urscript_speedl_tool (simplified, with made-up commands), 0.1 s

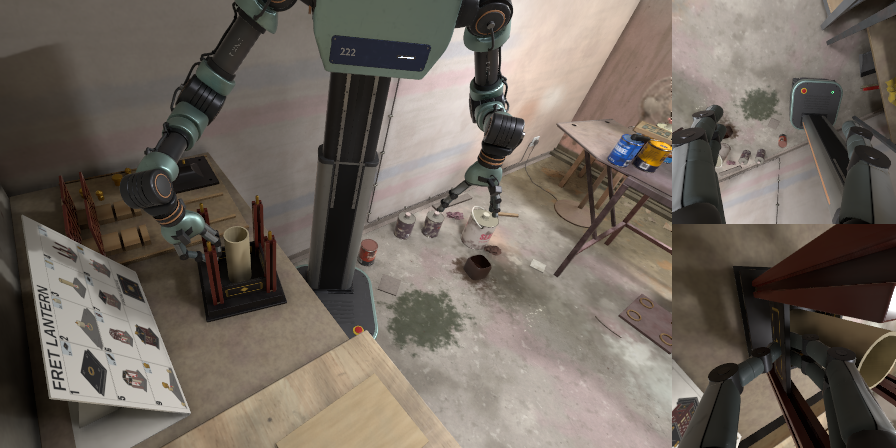R -229 692 620, 36 92 15, 85 -39 35, 2, tips 0 -10 145, 12 9 147, -12 9 147. L 427 614 785, 0 100 0, -100 0 -5, 126, tips 0 75 145, 12 -74 147, -12 -74 147. Base. Camera 1669, 7 67 74, 99 -11 0

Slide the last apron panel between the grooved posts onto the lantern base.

right: speedl(in_tool([-0.001, -0.042, 0.100, 0.00, 0.00, 0.00]), a=5)
right: rq_move(255)
right: set_thumb([0.000, 0.000, 0.000])
right: set_index([0.000, 0.000, 0.000])
right: set_middle([0.000, 0.000, 0.000])
left: speedl(in_tool([0.000, 0.000, 0.000, 0.00, 0.00, 0.00]), a=5)
left: rq_move(0)
left: set_thumb([0.000, 0.000, 0.000])
left: set_index([0.000, 0.000, 0.000])
left: set_middle([0.000, 0.000, 0.000])
set_base([0.000, 0.000, 0.00])
